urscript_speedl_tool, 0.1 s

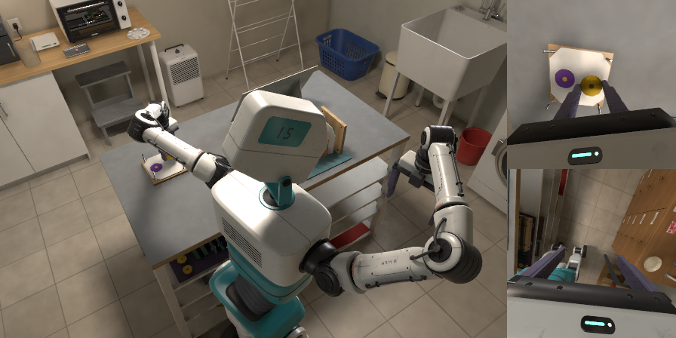R 420 893 706, 0 100 0, 66 0 -75, 128. L -426 1204 1284, 1 100 0, 68 0 74, 53. Base. Camera 2132, -3 72 70, 100 4 0

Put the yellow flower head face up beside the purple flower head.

speedl(in_tool([0.000, 0.000, 0.000, 0.00, 0.00, 0.00]), a=5) # right
rq_move(0) # right
speedl(in_tool([0.003, -0.001, 0.008, 0.00, 0.00, 0.00]), a=5) # left
rq_move(158) # left
set_base([0.000, 0.000, 0.00])
